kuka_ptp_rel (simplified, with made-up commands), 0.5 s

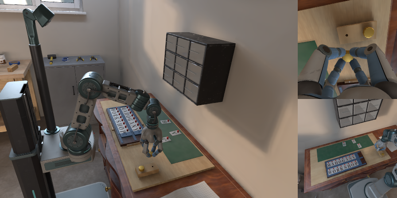R joints 80 -63 10 108 0 61 -143, 424 -272 95, 1 -1 -100, -58 82 -1, 21, tips 0 -19 158, 20 0 157, 0 21 158, -20 0 158. Torso joints 510. Base. Camera 91 -989 775, 36 83 -43, 93 -37 4

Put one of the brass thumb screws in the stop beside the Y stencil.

PTP_REL {A1 -5.72, A2 -7.77, A3 -4.11, A4 5.14, A5 -0.48, A6 -0.98, A7 -2.92}
GRIP(5.7)
SET_thumb({thumb_x 0.0, thumb_y 2.0, thumb_z -1.0})
SET_index({index_x -4.3, index_y 0.0, index_z -2.5})
SET_middle({middle_x -1.0, middle_y -4.1, middle_z -2.0})
SET_ring({ring_x 4.0, ring_y 0.0, ring_z -2.5})
